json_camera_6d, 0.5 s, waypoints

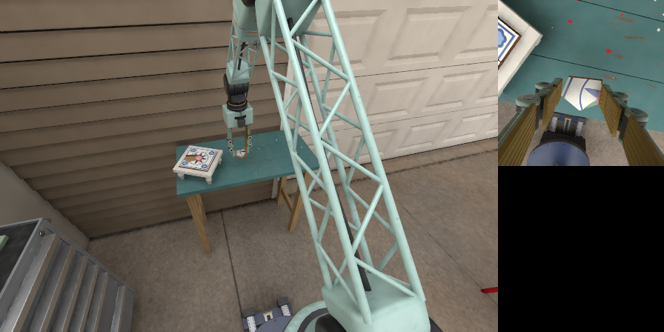R -46 -85 1053, 2 72 69, 94 -24 23, 61. Camera 800, 0 -72 -69
{"arm": {"position": [-0.046, -0.085, 1.053], "rotation": [-0.333, -0.650, 0.683, 0.943, -0.243, 0.228], "gripper": 0.061}}

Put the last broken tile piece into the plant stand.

{"arm": {"position": [-0.243, -0.093, 1.023], "rotation": [-0.131, -0.685, 0.717, 0.991, -0.090, 0.096], "gripper": 0.052}}
